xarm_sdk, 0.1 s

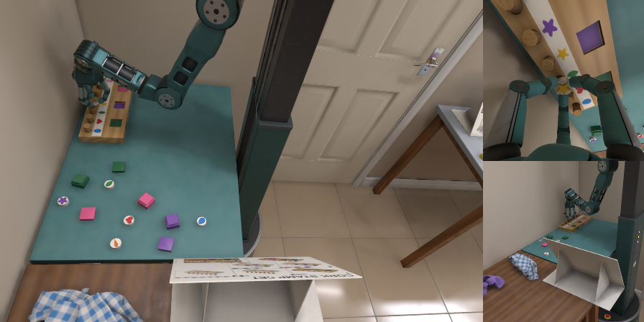R 492 -135 85, -1 1 -100, -59 81 1, 22, tips 0 -19 151, 17 10 151, -17 10 151. Base. Camera 129 788 919, -16 -62 -77, -99 5 16
arm.set_servo_cartesian([492.3, -134.8, 85.3, 179.2, -0.2, -144.0])
arm.set_gripper_position(129)
arm.move_thumb(0.0, -19.1, 150.7)
arm.move_index(16.9, 9.7, 151.0)
arm.move_middle(-17.3, 10.0, 150.9)
base.move(0.0, 0.0, 0.0)

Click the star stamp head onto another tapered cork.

arm.set_servo_cartesian([506.2, -165.8, 84.2, 180.4, -0.1, -147.0])
arm.set_gripper_position(45)
arm.move_thumb(0.0, 4.8, 137.7)
arm.move_index(-13.1, -7.7, 128.6)
arm.move_middle(12.5, -7.3, 129.4)
base.move(-0.1, 0.0, 0.0)
